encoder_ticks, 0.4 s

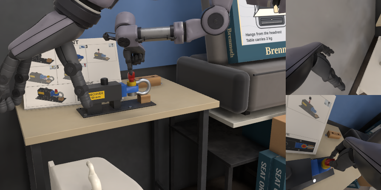R joints 7 -3 80 -39 -94 101, 421 -352 148, 1 1 -100, -18 -98 -1, 0, tips 13 37 124, 21 55 125, 5 45 62, -12 43 56, -28 40 51. L joints -13 48 114 34 -59 21, 444 450 278, 0 0 -100, -100 0 0, 96, tips 15 12 123, 26 -105 124, 5 -106 125, -16 -106 122, -40 -102 103. Torso joints 718. Base. Camera 256 891 421, 9 -95 -29, -100 -9 -2
2129,2009,2957,1601,984,3195,0,13,37,124,21,55,125,5,45,62,-12,43,56,-28,40,51,1905,2596,3346,2439,1380,2285,96,15,12,123,26,-105,124,5,-106,125,-16,-106,122,-40,-102,103,718,0,0,2048

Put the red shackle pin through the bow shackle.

2170,2011,2911,1619,908,3298,0,13,35,124,21,58,125,5,45,63,-12,43,56,-28,40,52,1905,2597,3346,2440,1380,2285,96,15,12,123,26,-105,124,5,-106,125,-16,-106,122,-40,-102,103,718,0,0,2048
